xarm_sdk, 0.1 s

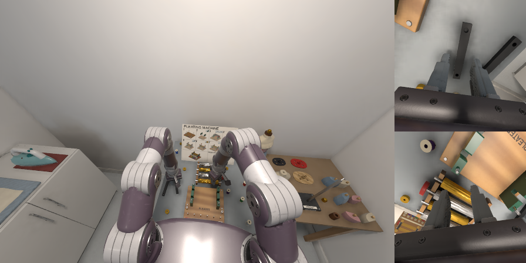R 415 -68 133, 1 0 -100, -71 71 0, 36. L 415 195 53, 0 0 -100, -34 94 0, 36. Base. Camera 25 9 920, 72 7 -69, 10 -100 0
right.set_servo_cartesian([415.3, -68.0, 133.4, -179.9, 0.4, -135.0])
right.set_gripper_position(322)
left.set_servo_cartesian([415.0, 194.5, 52.7, -179.9, -0.1, -160.1])
left.set_gripper_position(330)
base.move(0.0, 0.0, 0.0)

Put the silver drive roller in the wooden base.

right.set_servo_cartesian([454.5, -54.6, 113.1, -179.7, 0.7, -111.7])
left.set_servo_cartesian([414.7, 194.5, 52.8, -179.9, -0.2, -160.1])
